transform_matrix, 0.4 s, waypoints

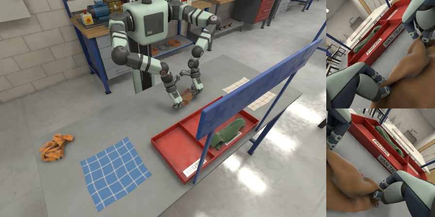R 523 -92 28, -11 10 -99, 99 0 -12, 0, tips 13 30 105, 18 42 106, 6 42 106, -11 38 102. L 510 57 36, -11 -11 -99, -99 0 11, 2, tips 14 -22 103, 17 -36 103, 4 -37 105, -10 -39 102. Base. Camera 1089 -581 770, -58 39 -72, 56 83 -1
right matrix: 0.011 0.993 -0.115 0.523 0.995 0.001 0.103 -0.092 0.102 -0.115 -0.988 0.028; gripper: 0.000; thumb: 0.013 0.030 0.105; index: 0.018 0.042 0.106; middle: 0.006 0.042 0.106; ring: -0.011 0.038 0.102
left matrix: 0.007 -0.994 -0.105 0.510 -0.994 0.005 -0.112 0.057 0.112 0.105 -0.988 0.036; gripper: 0.002; thumb: 0.014 -0.022 0.103; index: 0.017 -0.036 0.103; middle: 0.004 -0.037 0.105; ring: -0.010 -0.039 0.102
base: 0.000 0.000 0.000

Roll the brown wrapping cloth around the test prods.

right matrix: 0.011 0.993 -0.114 0.524 0.995 0.001 0.103 -0.092 0.103 -0.114 -0.988 0.027; thumb: 0.014 0.048 0.097; index: 0.017 0.034 0.101; middle: 0.004 0.039 0.103; ring: -0.011 0.044 0.103
left matrix: 0.007 -0.994 -0.105 0.510 -0.994 0.005 -0.112 0.056 0.112 0.105 -0.988 0.035; gripper: 0.000; thumb: 0.013 -0.025 0.103; index: 0.017 -0.038 0.104; middle: 0.003 -0.041 0.105; ring: -0.011 -0.043 0.102
